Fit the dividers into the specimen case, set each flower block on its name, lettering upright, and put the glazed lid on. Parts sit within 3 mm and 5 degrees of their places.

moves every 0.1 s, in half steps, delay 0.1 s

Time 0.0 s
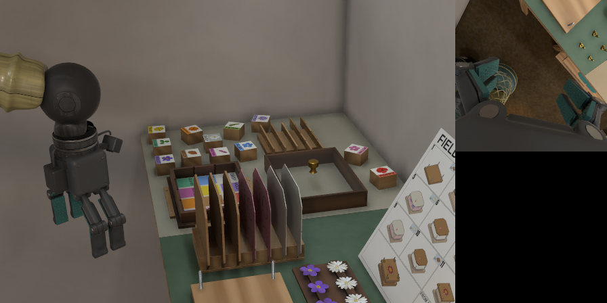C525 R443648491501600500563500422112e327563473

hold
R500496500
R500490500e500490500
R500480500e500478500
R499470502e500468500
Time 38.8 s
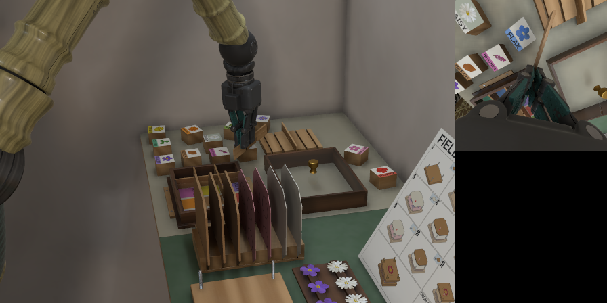C525 R501684649505600502579497439003e457536582

R433500418501560498500
R433500418501560498500
R434500419503558500500
R439502423503554500500
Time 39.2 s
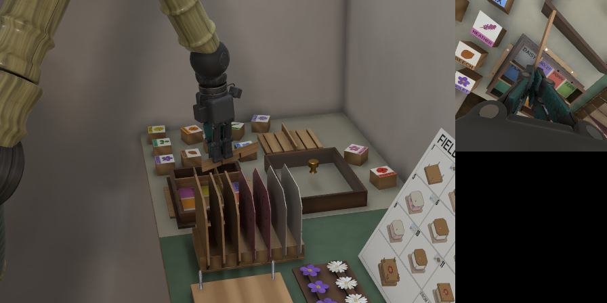C525 R487685631507600502544498410003e441526581

R450506438503544500500
R463510457501534498500
R479514475500520500500
R491516490
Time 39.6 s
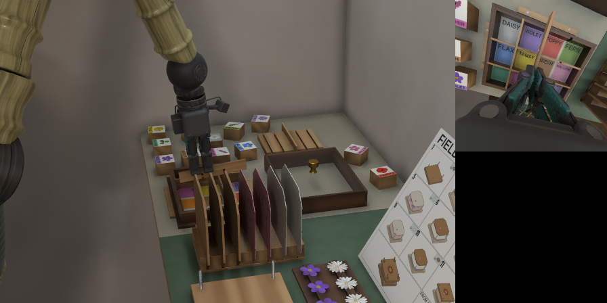C525 R478687621508600502519500402003e433523581

R497512497
R500508500500500500500
hold
hold
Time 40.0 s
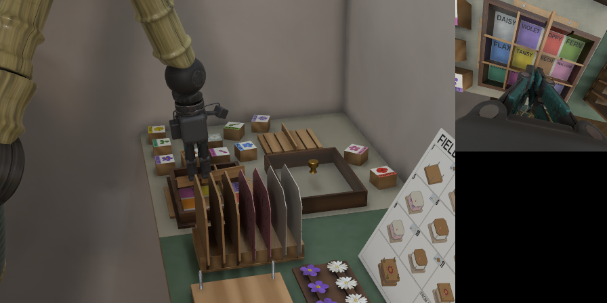C525 R478689620508600501519500402003e434524582

R500500500
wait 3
R498502499
R498504499
R498508499
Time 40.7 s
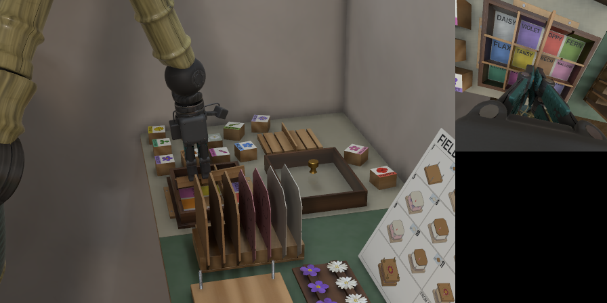C525 R478689620508600501519500402003e435525582

R500512500
R499512502
R497510500
R496504499
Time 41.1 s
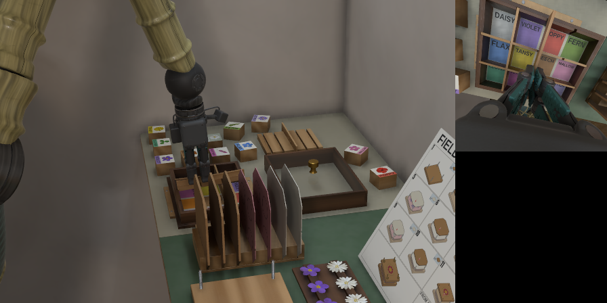C525 R478691620508600501519500402003e436526584

R496502499499498502500
R500504500499498504500
R500508500498500509500
R501510498499502507500
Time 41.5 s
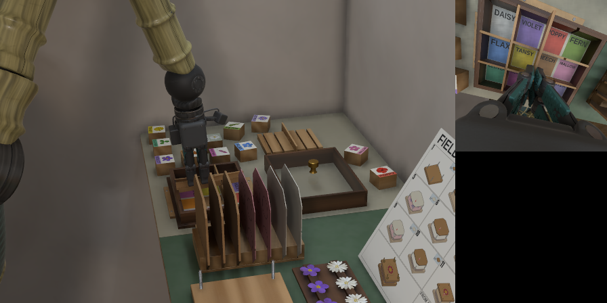C525 R478692620506600501520500402003e439527583

R501510498501504506500
R501512498499502504500
R501514498
R502518501499500504500
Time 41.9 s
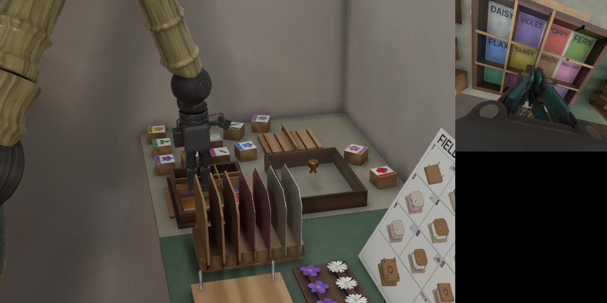C525 R478695620501600500519500402003e443529583

R500518500
hold
R500504500
hold
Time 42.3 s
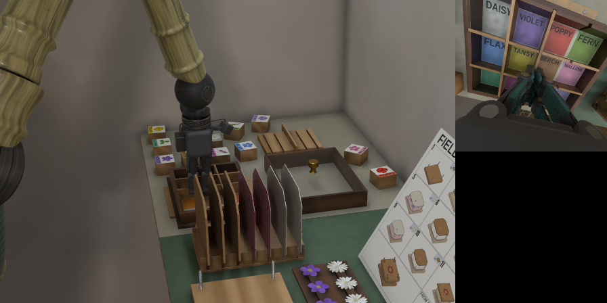C525 R478697620500600500519500402003e446530583

hold
R500504500500500500510
hold
hold
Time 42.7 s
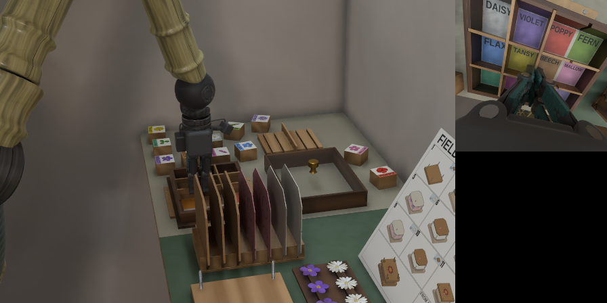C525 R478697620500600500519500402011e446531584

hold
R498488499
R500472500
R509460510500492500500
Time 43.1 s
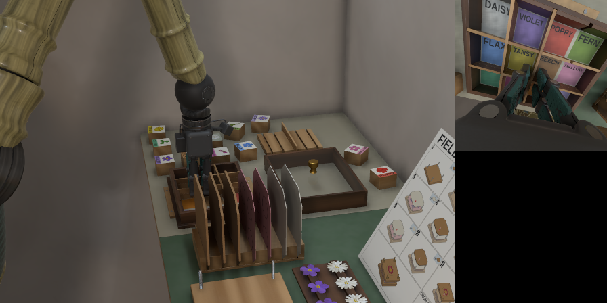C525 R478696620500600500519500402016e444529582

R525456529500480500500
R544468550500466500500
R560486568500454500500
R568498577500446500500
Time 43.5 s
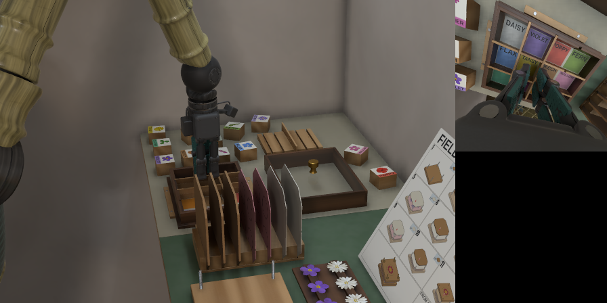C525 R485688628500600500537500407016e448529580

R571502580500444500500
R571500577501446498500e570546501
R570500576501446498500e570550501
R570500576503444500500e564554504
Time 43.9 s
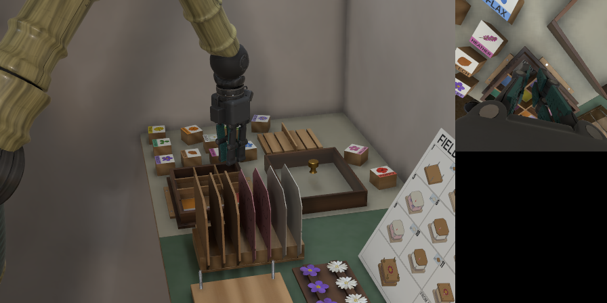C525 R500688645500600499572500430016e463539581

R570500579502444501500e563558506
R569500580501446498500e560564509
R570500579501446498500e556568510
R568502577503446500500
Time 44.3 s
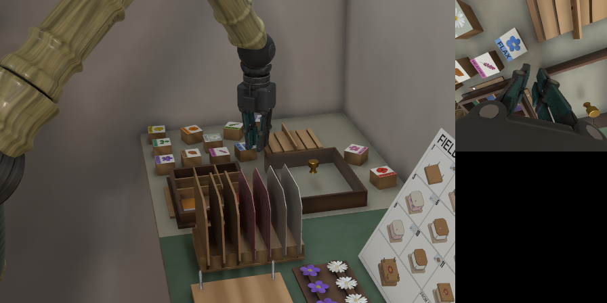C525 R516688663500600499594500466016e476553583

R568502577503444500500
R565502572501448498500
R556504564501456498500
R539510550501466498500
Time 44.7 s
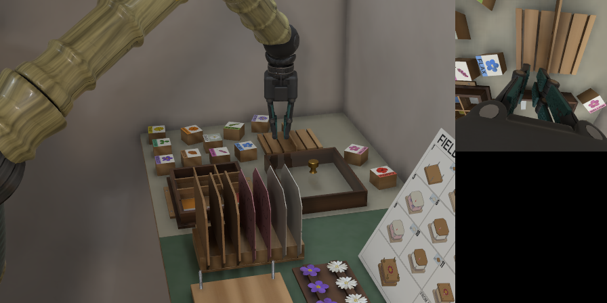C525 R530688679500600499600500505016e485571588

R523520529501480498500
R508520515503490500500
R502514504
hold
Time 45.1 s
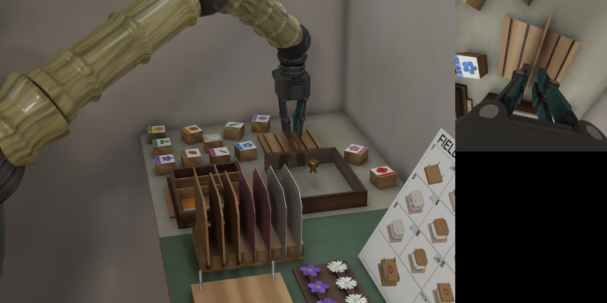C525 R535692685500600500598501519016e487578590

R497502500
hold
hold
hold
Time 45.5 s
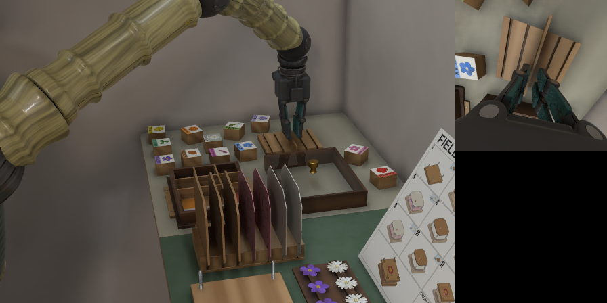C525 R535692685500600500598500519016e487578590

R497510500500502500500
R496522502
R496524502500502500500
R499516502500502500484
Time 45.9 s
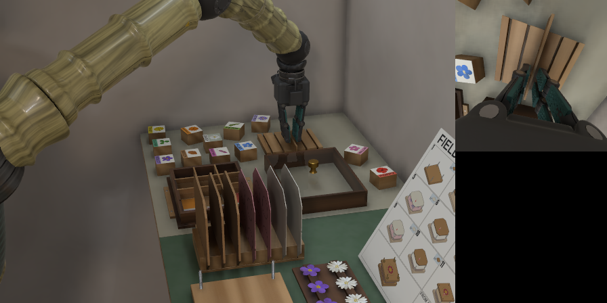C525 R535696685500600500598500518016e487580591

R500508500
hold
hold
R498498499
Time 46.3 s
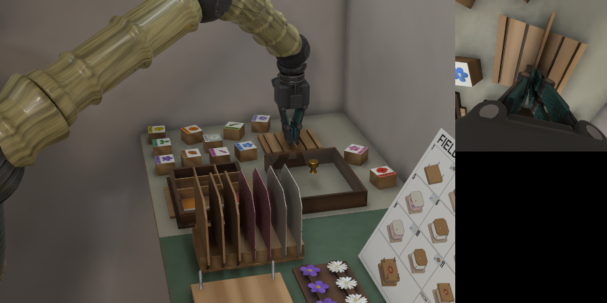C525 R535697685500600500599500517003e487581592

R498482499
R497462497
R489442485498508499500
R476438467498520499500
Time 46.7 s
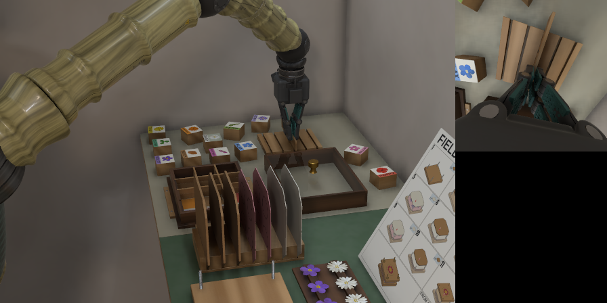C525 R534690683500600500599500515003e486575590

R458456444501534498500
R443478424501544498500
R438494412500550497500
R436498411498552499500
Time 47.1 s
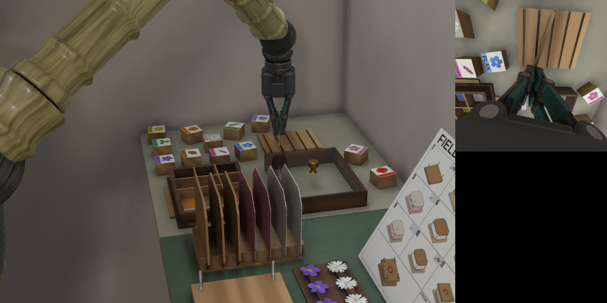C525 R523684668502600501599498484003e478554582

R435500412500552500500
R438498412501552498500e448432478
R436498411501552498500
R435500412500552500500
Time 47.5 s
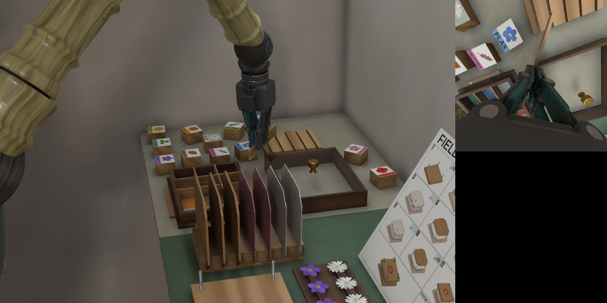C525 R509684649504600502585497447003e466539577

R435500412500552500500
R437500414501552498500
R437500414501552498500
R436500411501550498500
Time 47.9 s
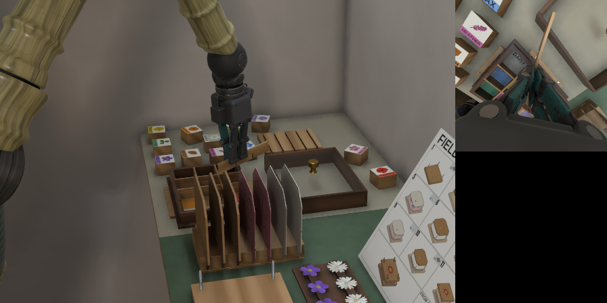C525 R496685629506600502558498418003e451528575

R437500414501550498500
R441500420501548498500
R451504434503538500500
R464508449502528501500
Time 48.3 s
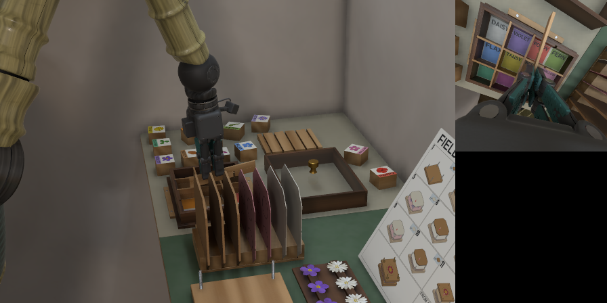C525 R483685612508600502527500404003e440521573

R480514471500518500500
R491518490500508500500
R496514499
R500508500
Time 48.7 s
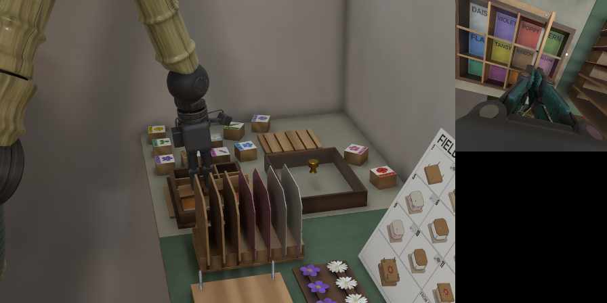C525 R480688608508600502519500402003e439521574

hold
hold
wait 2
R500502500
R500504500
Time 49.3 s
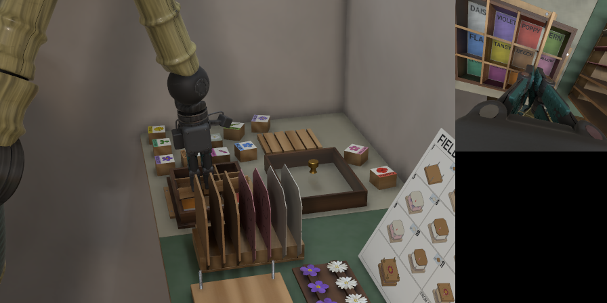C525 R481689608508600502519500402003e440522575

R500510500
R500512500
R500510500
R498508499
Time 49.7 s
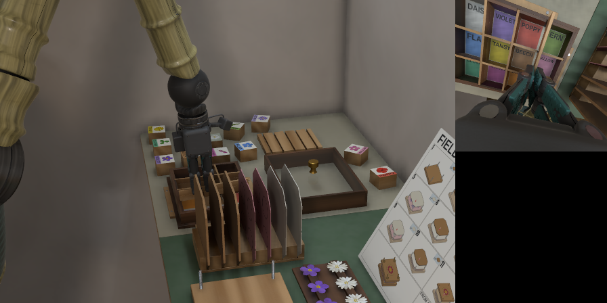C525 R481691608508600502519500402003e441523576

R496504499
R496504499499500502500
R499504502497498503500
R500508500496500507500
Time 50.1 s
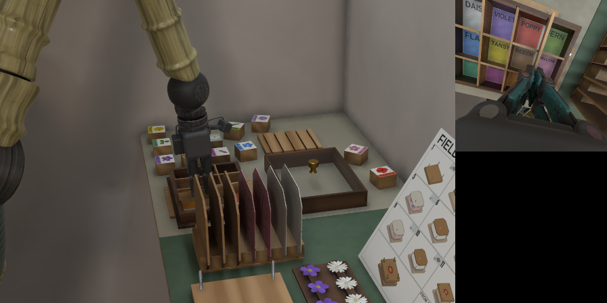C525 R480692608507600501519500402003e442524576

R501510498498502509500
R501510498501502506500
R501512498499502504500
R500516500
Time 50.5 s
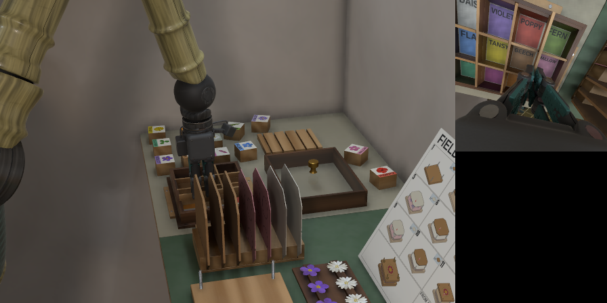C525 R481694608502600501519500402003e447526575

R500518500
R500516500500500503500
R500510500
hold
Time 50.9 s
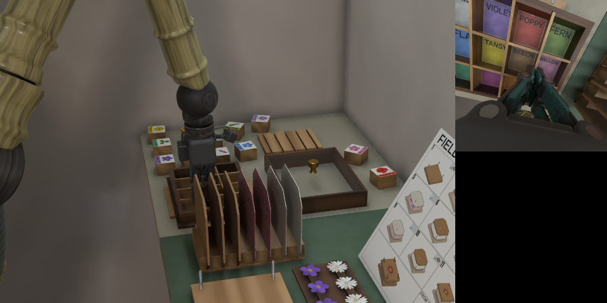C525 R481697608500600500519500402003e451528576

hold
R500504500500500500510
hold
hold
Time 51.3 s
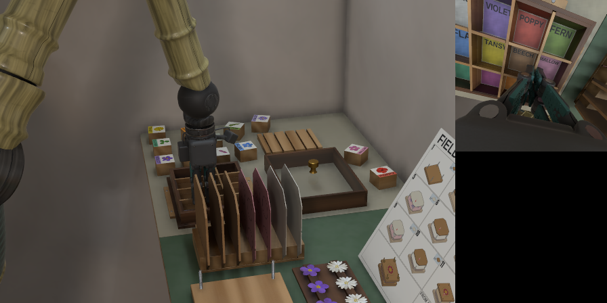C525 R481697608500600500519500402009e451528576

hold
R500488500
R500470500
R491458514500500500505
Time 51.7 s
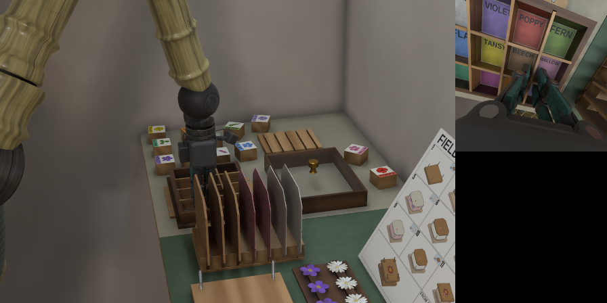C525 R481696608500600500519500402016e450526575

R478458542
R465470567498500499512
R456486588
R451498597499500502520
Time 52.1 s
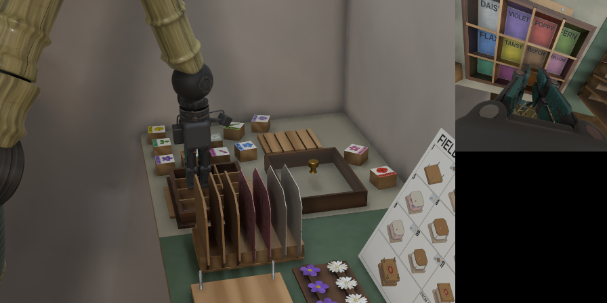C525 R476688618501600500519500402017e438524580

R451500597
R451500597502500501507
R449500596e472520537
R450500591502498501506e497518526
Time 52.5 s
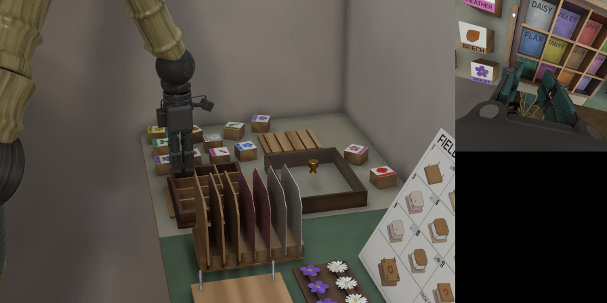C525 R465688639500600499519499402043e428529590

R458502582e510518519
R469506565e512520517
R478514542501500498500e514520514
R488518521e519516508
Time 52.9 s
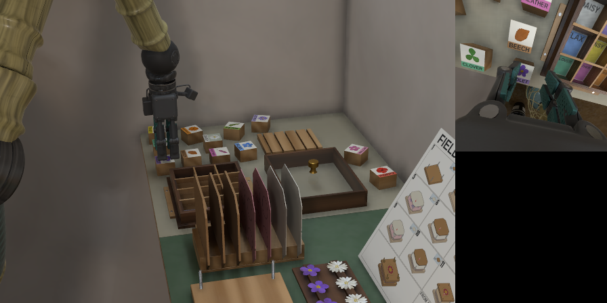C525 R456689656500600499520499402050e429533595

R498514506e522510502
R500508500
R500502500
hold
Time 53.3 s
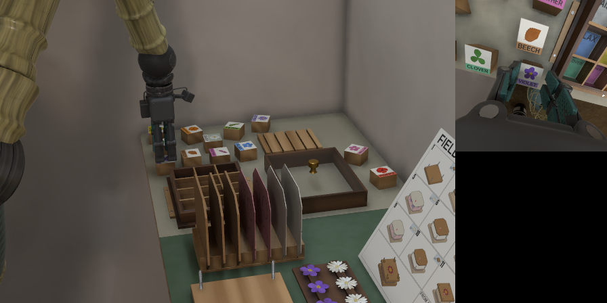C525 R455692657500600500520500402050e432534595

hold
hold
R499508502
R497516503
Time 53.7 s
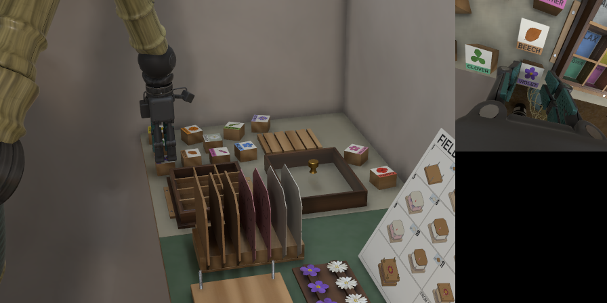C525 R455692657500600500520500402050e432535596

R497518503
R499512502
R498506499
hold
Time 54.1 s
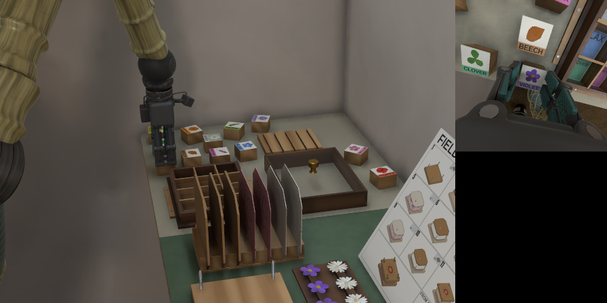C525 R455695658500600500520500402050e432537597

R498500499500500500488
R500500500
hold
hold
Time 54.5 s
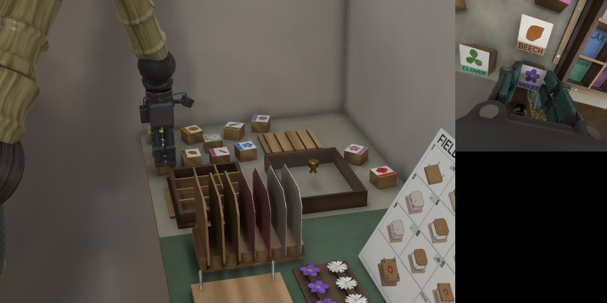C525 R455695658500600500520500402045e432537597

R500496500500500500490
R501482498
R505462497
R519442487
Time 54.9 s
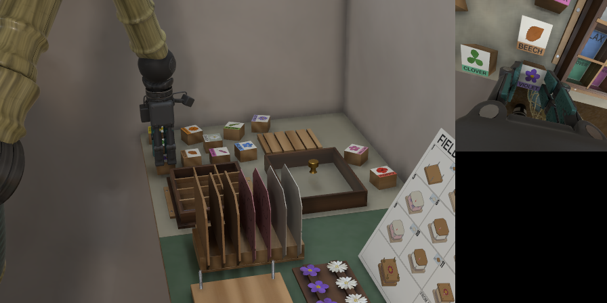C525 R455693658500600500520500402045e432534595

R537436474
R561452457
R579474446
R589490439
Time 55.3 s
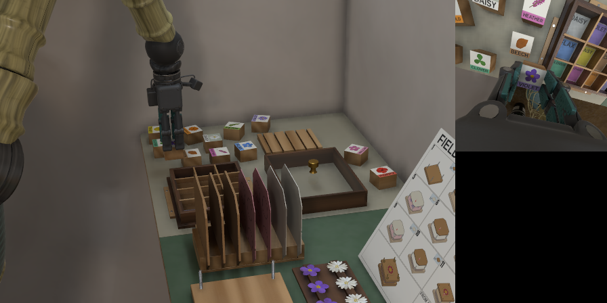C525 R465682651500600500520500402045e438527584

R592498439
R590500439500502500500e565500456
R587502439e563502456
R573504449e548506467
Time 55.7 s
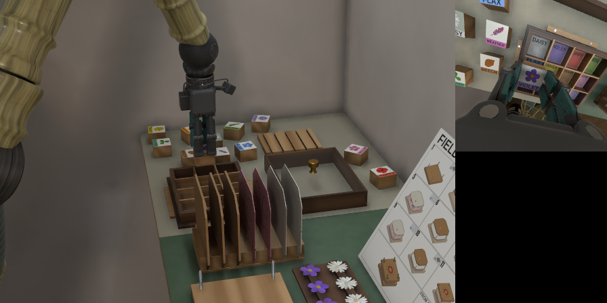C525 R485681638500600500519500402045e453527574

R555508462e534508481
R531514479e519510495
R513518490e512512505
R504514498e504508508
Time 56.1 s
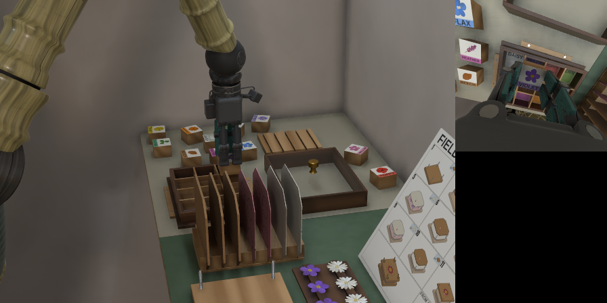C525 R495684630500600500519500402045e458529571

R502506501e501504506
Re500502503
hold
hold
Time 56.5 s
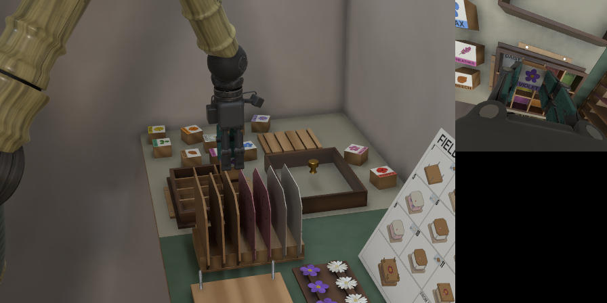C525 R496685630500600500519500402045e458530572

R497504500
R497510500
R498514499
R498518499
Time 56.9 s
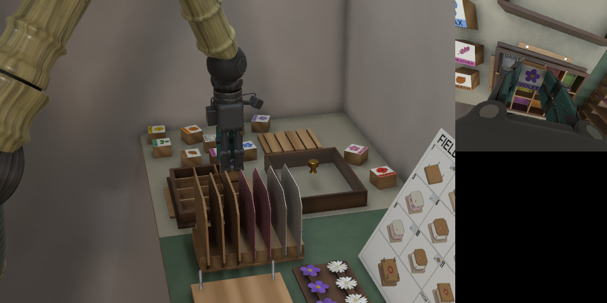C525 R496687630500600500519500402045e459531573

R498524499
R500526500
R500522500
R500516500498500499510
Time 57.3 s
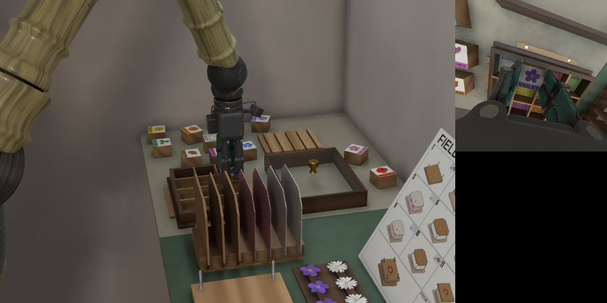C525 R496692630500600500519500402045e461534576

R500508500498500499506
R499502502
hold
R500496500
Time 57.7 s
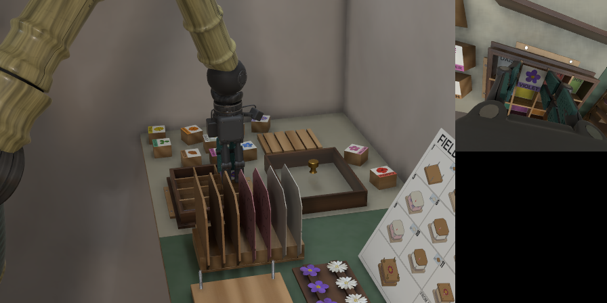C525 R496693630500600500519499402051e460534577

R500482503
R503468513500502500500
R510468542500506500500
R517476571500510500500
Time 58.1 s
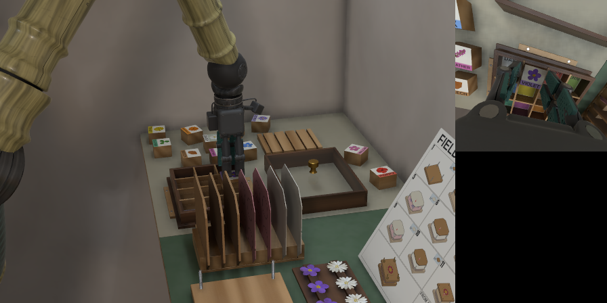C525 R497688634500600500517500401051e458533577

R523488592500512500500e501530537
R526496600500512500500e504540545
R528500601500512500500
R525500601501514498500
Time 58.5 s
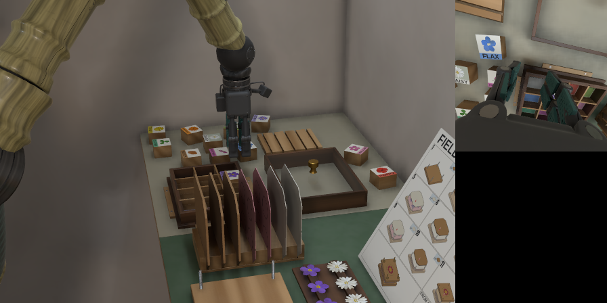C525 R502686655500600499508499400051e458541587

R525500601501514498500
R526500600503514500500
R528500601503514500500
R528502601501514498500
